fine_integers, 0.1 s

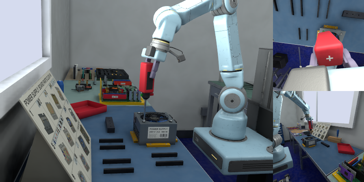R 469 147 268, 23 8 -97, 32 -95 0, 41. Base. Camera 693 1067 411, -18 -96 -21, -98 17 6
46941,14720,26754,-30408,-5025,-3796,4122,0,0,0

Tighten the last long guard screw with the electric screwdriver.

46976,14565,26756,-30284,-5408,-3729,3196,0,17,0
